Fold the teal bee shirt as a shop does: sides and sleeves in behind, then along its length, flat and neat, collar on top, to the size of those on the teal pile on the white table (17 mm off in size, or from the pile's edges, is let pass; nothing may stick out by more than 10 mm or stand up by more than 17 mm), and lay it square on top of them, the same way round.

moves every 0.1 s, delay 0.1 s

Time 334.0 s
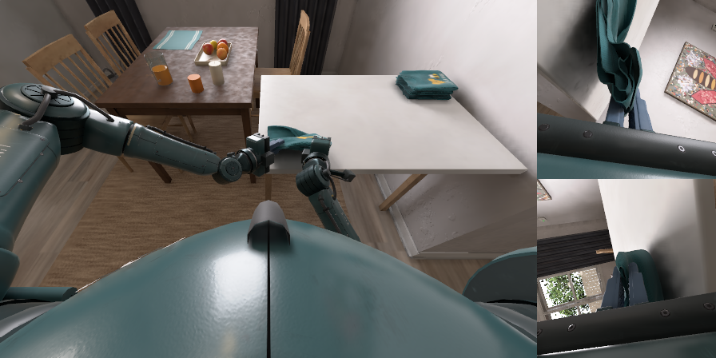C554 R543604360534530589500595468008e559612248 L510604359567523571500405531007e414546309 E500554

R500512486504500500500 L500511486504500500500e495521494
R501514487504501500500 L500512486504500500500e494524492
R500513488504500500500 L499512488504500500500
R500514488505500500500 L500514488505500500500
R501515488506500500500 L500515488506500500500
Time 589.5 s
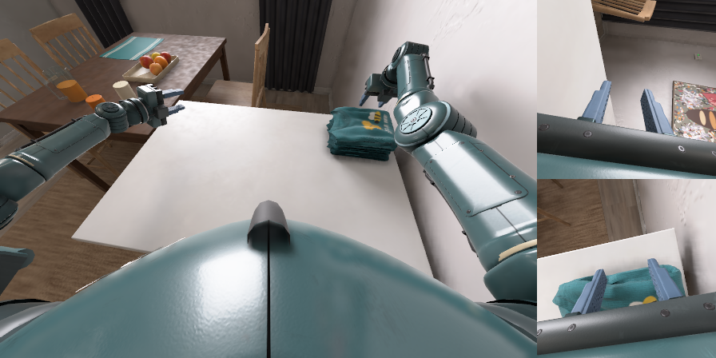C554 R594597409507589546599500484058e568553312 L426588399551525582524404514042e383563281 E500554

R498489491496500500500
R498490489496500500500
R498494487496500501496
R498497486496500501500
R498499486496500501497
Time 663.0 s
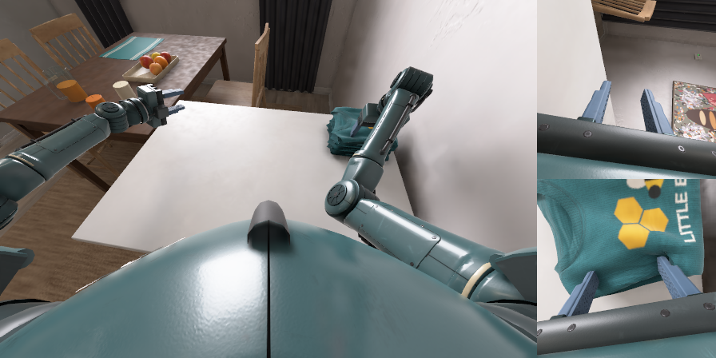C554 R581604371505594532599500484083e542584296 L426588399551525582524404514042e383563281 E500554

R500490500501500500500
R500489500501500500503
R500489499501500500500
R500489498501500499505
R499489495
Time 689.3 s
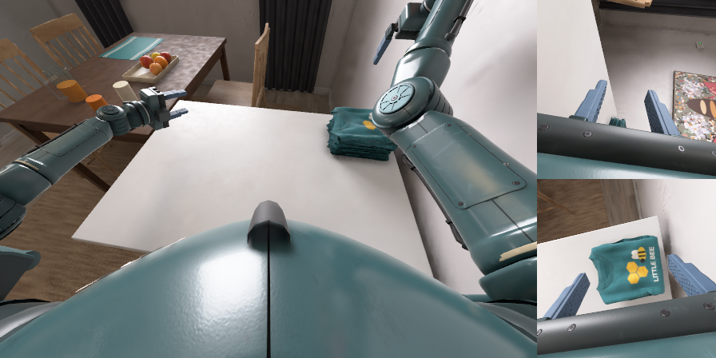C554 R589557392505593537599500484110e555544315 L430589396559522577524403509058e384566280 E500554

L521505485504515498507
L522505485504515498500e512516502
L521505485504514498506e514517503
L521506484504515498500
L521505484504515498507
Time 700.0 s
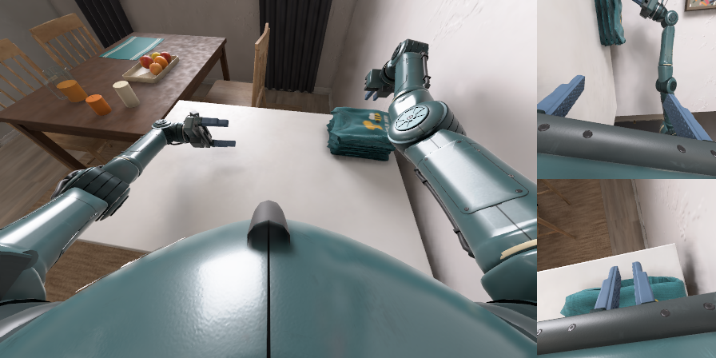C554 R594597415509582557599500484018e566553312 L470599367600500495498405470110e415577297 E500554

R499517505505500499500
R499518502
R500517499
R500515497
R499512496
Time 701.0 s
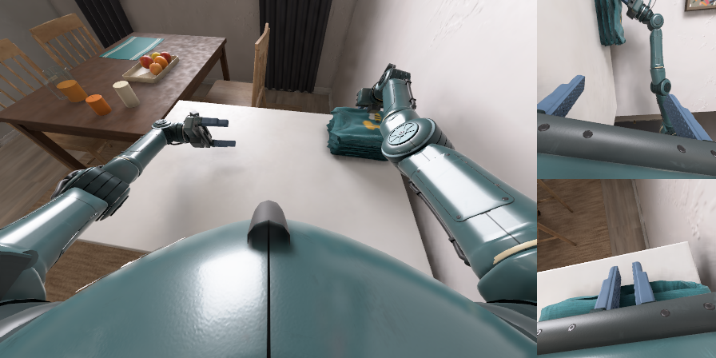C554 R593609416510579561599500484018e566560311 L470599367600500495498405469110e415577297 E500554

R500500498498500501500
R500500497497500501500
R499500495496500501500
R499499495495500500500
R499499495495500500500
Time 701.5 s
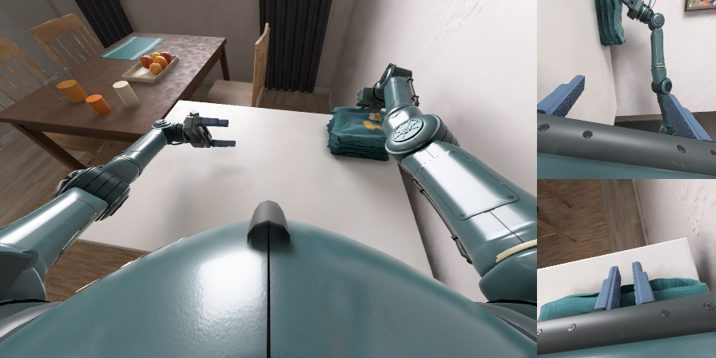C554 R593609414509582556599500484018e567557311 L470599367600500495498405470110e415577297 E500554

R500499495496500501500
R499500495497500501500
R499499496
R499500497498500500500
hold
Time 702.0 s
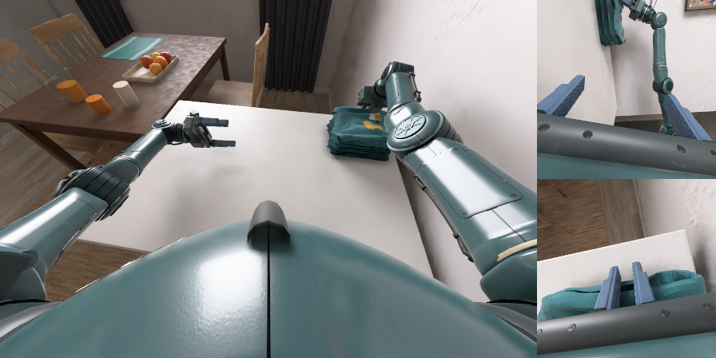C554 R593608412508585552599500484018e566557311 L470599367600500495498405470110e415577297 E500554

hold
hold
R501499504502500500500
R501497507504500500500
R501494507505500500500
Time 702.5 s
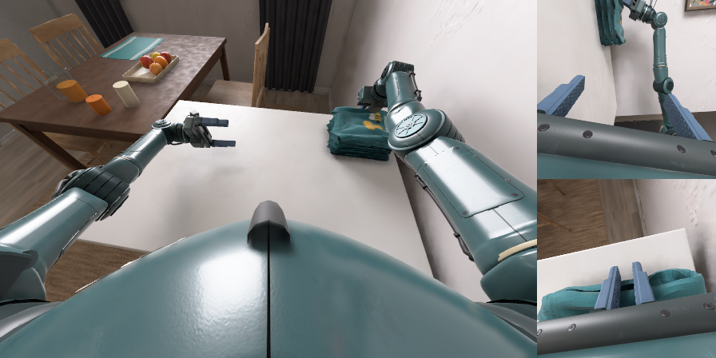C554 R593608412508585552599500484018e568556312 L470599367600500495498405470110e416577297 E500554

R501491506504500499505
R501486505
R500481502500500500504
R500480500498500501500
R500482498497500501503
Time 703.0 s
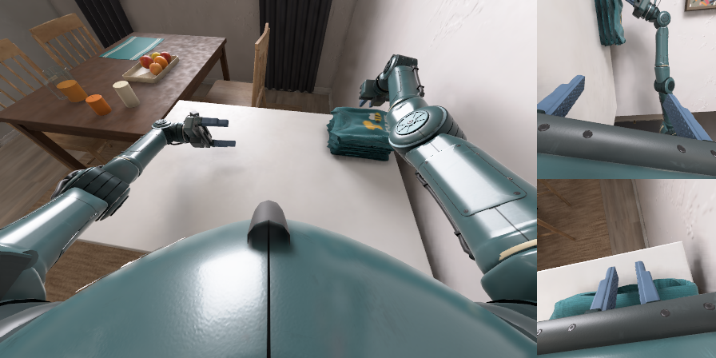C554 R593601415509583556599500484026e567553312 L470599367600500495498405469110e415577297 E500554

R502483493495500500500
R503486487494500501500
R503489485493500501500
R503495483493500501500
R503497483494500501500
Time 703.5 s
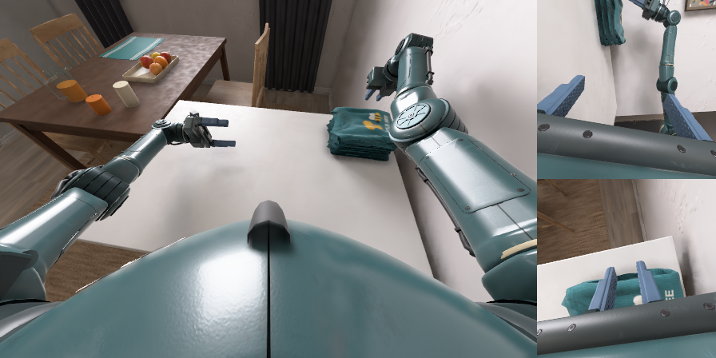C554 R594593409507588547599500484029e565553313 L470599367600500495498405470110e415577297 E500554

R502500482494500501503
R501500483494500501500
R500500484494500501500
R500500487496500500500
R500500491497500500500
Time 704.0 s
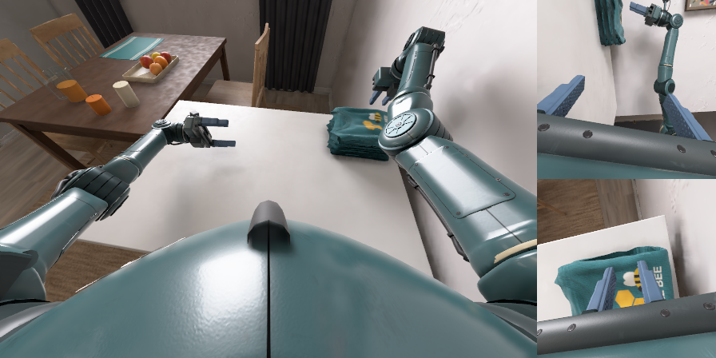C554 R595593400506593537599500484032e562557312 L470599367600500495498405470110e415577297 E500554

R500500495
hold
hold
hold
R500501502500500500497
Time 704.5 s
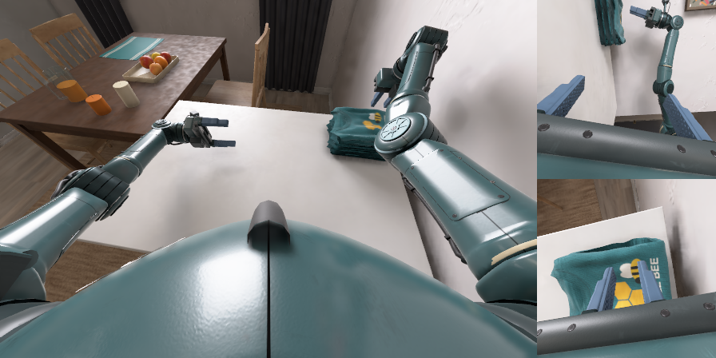C554 R595593398506593535599500484032e561558312 L470599367600500495498405470110e416577297 E500554

R500501503501500500496
R499501505
R498502506
R499502507501500500500
R500502507502500500496
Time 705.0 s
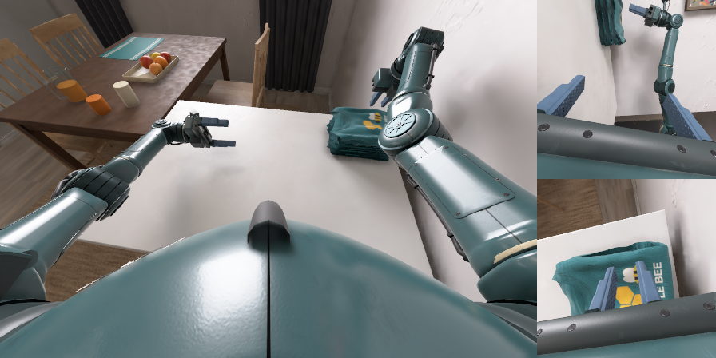C554 R595594401506593537599500484028e563555312 L470599367600500495498405470110e415577297 E500554

R500503506
R499505506501500500500
R499505505
R500505503501500500500
R501505502502500499500
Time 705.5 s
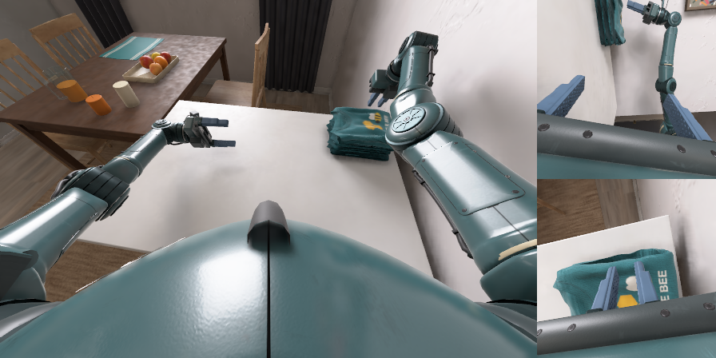C554 R594596404506592538599500484024e565554312 L470599367600500495498405470110e415577297 E500554

R500507502
R500507502501500500500
R501507502501500500500
R501508502501500500500
R500508502501500500500
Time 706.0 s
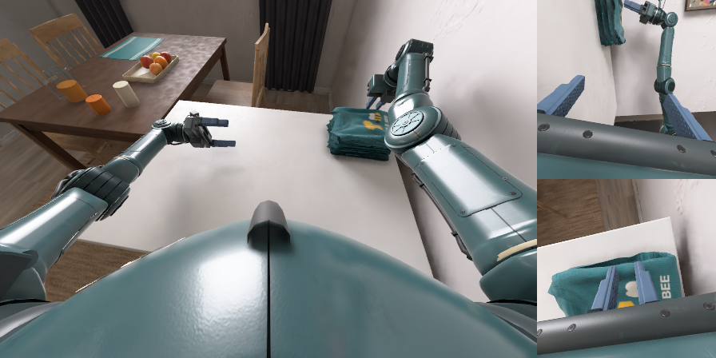C554 R594600405506591541599500484024e565555312 L470599367600500495498405469110e415577297 E500554

R500507502
R501506502501500500500
R501503502501500500497
R500503501500500500496
R500501501500500500490
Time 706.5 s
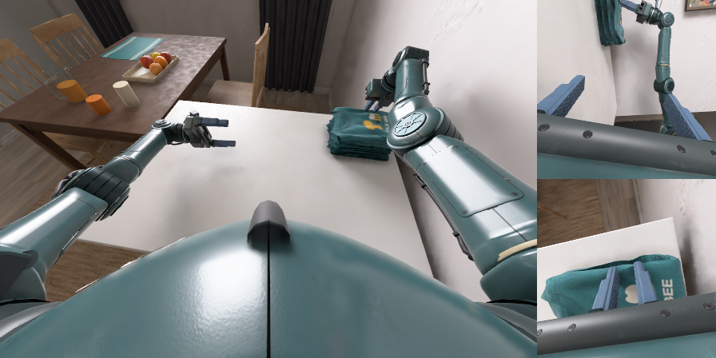C554 R595603406506591542599500484020e567555312 L470599367600500495498405470110e415577297 E500554

R500501500500500500503
hold
hold
hold
hold
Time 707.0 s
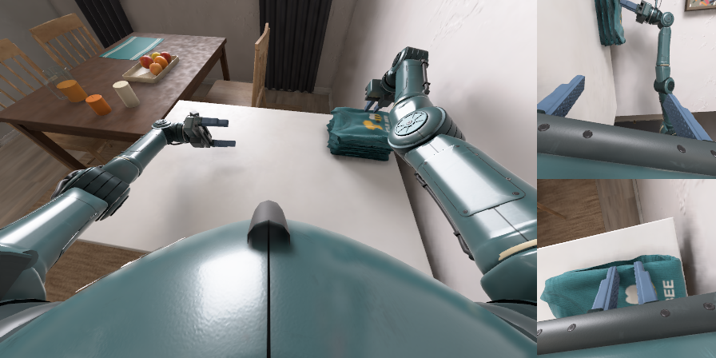C554 R595603406506591542599500484023e567555312 L470599367600500495498405470110e415577297 E500554

hold
R500497500
R500495500
R500492501
R500490500
R500490500
R500490499499500500503
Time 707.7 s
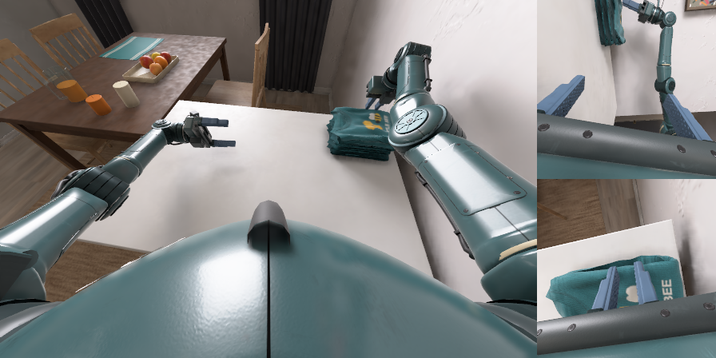C554 R595599406506591542599500484023e566554312 L470599367600500495498405470110e415577297 E500554

R501491497
R501492495498500500505
R500493493497500500500
R501493491497500500500
R500495488
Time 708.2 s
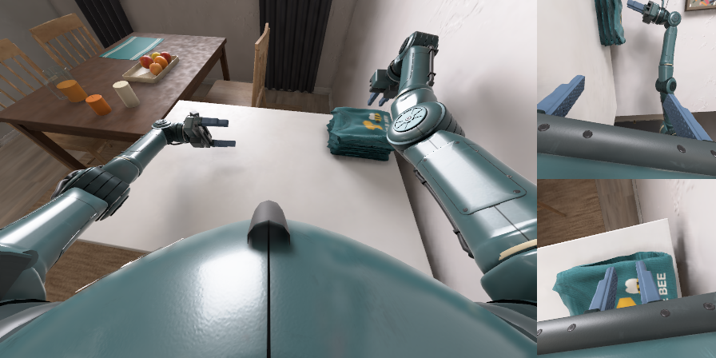C554 R595595403506592538599500484028e565554312 L470599367600500495498405470110e415577297 E500554

R500496488498500501503
R500498490
R501498493499500500500
R500500496499500500500
hold
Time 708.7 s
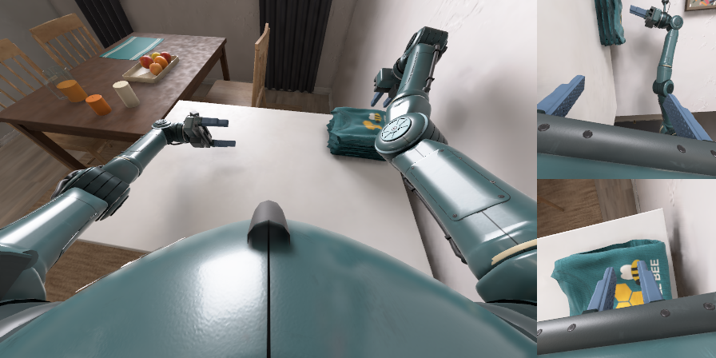C554 R595593398506593536599500484031e561558312 L470599367600500495498405469110e415577297 E500554

R500500500
hold
R500500499
R499500495
R499500489499500500497
R499500481e484515495
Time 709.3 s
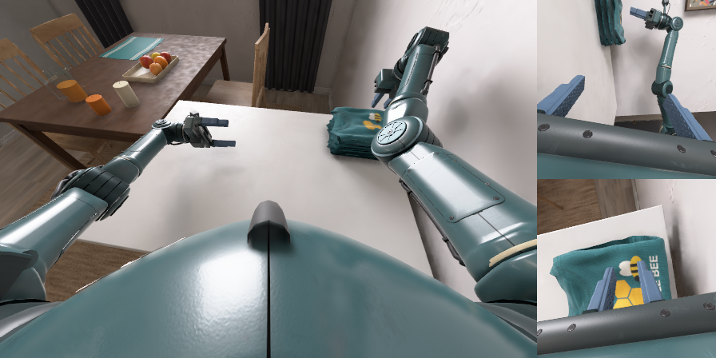C554 R595593396506593536599500484031e560559311 L470599367600500495498405470110e415577297 E500554

R499500475499500500497
R499500471
R500501470498500501497
R500501471
R501502472498500500500
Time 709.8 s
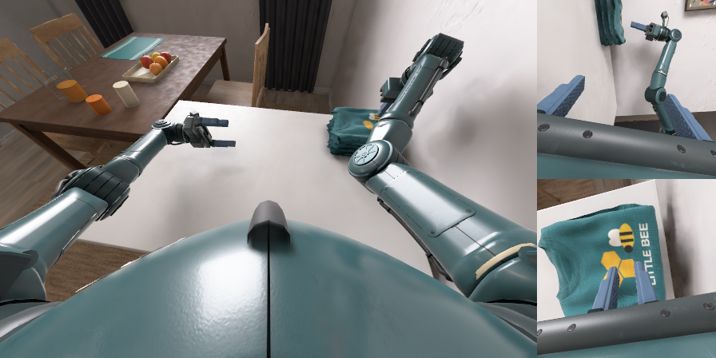C554 R595593382505594534599500484022e552569307 L470599367600500495498405470110e416577297 E500554

R501504474498500500500
R501507477498500500500
R502509482498500500500
R502508488
R501504495
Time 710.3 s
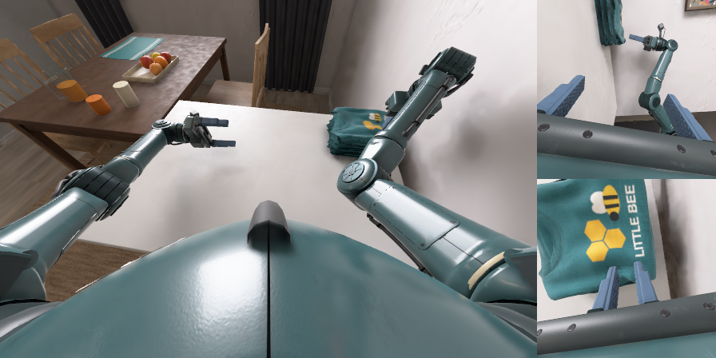C554 R596597369505595531599500484022e547578302 L470599367600500495498405469110e416577297 E500554

hold
hold
R500501500
R500503500
R500505501
R500506501
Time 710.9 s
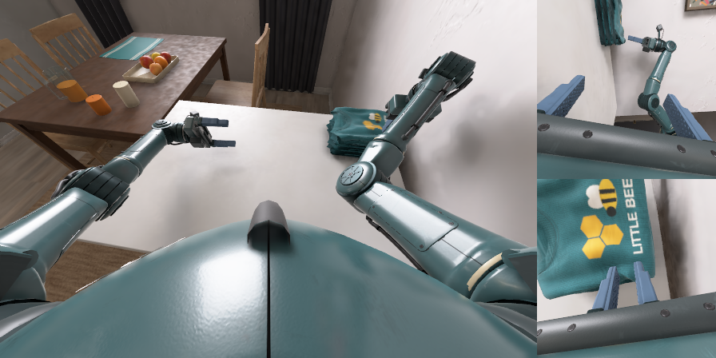C554 R596598369505595531599500484022e547578302 L470599367600500495498405469110e416577297 E500554

R500507500
R499507500
R500507500
R500507500
R500507500
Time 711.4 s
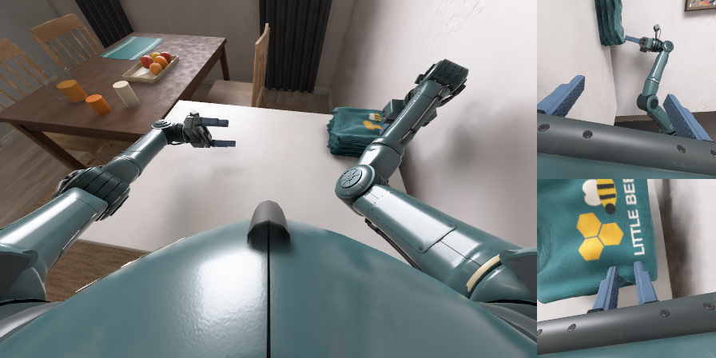C554 R596602369505595531599500484022e547579301 L470599367600500495498405470110e416577297 E500554

R500506500
R500505500
R500504500
hold
hold
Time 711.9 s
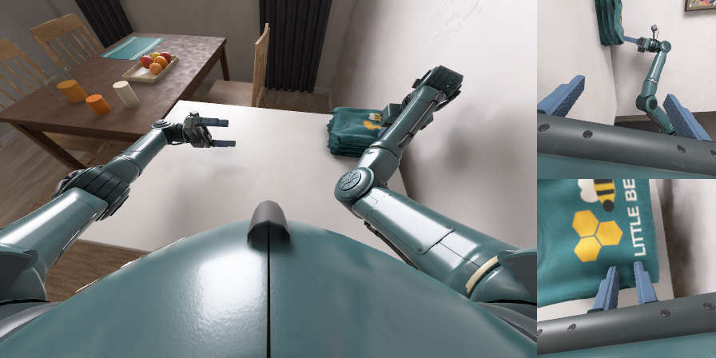C554 R596604369505595531599500484022e547581300 L470599367600500495498405469110e416577297 E500554

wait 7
R500497500
R500493500
R500489500
R500487500500500500504
R500487500
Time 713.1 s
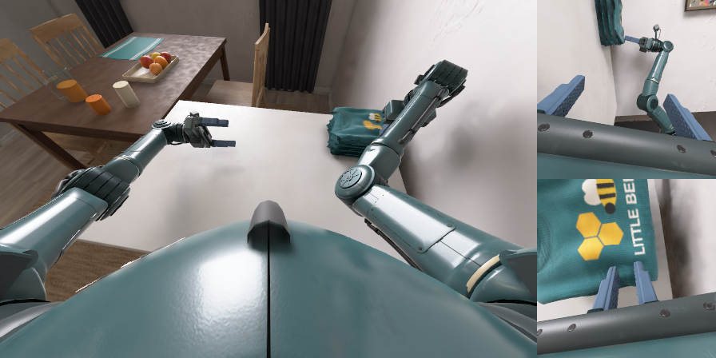C554 R596600369505595531599500484024e547579301 L470599367600500495498405470110e416577297 E500554

R499487500500500500515
R495488497501500500500
R490490494502500500515
R487493492502500500500
R486494492502500500516
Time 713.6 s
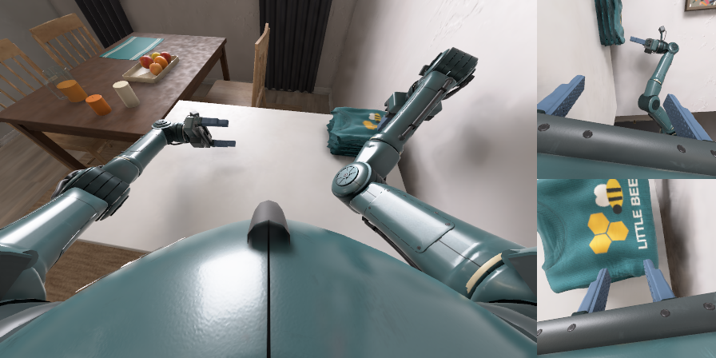C554 R592594367505594533599500484050e543578301 L470599367600500495498405469110e416577297 E500554

R486496491502500500500
R487498490502499500516e490508492
R489499491
R490500491501500500508
R492499493
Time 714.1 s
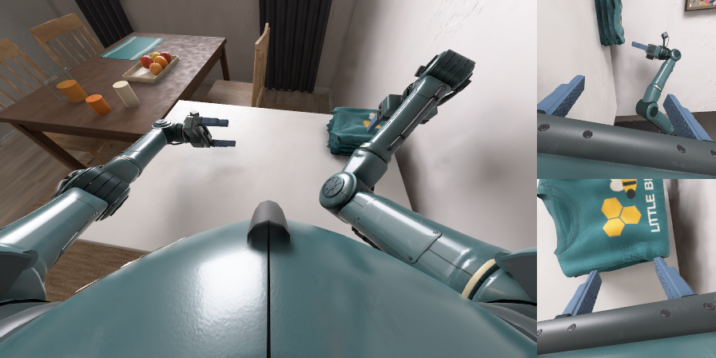C554 R586593362505593536599500485079e538581298 L470599367600500495498405469110e415577297 E500554

R494500495501500500500
hold
R499500499
hold
R500500500
R500500500500500500494
R499501500
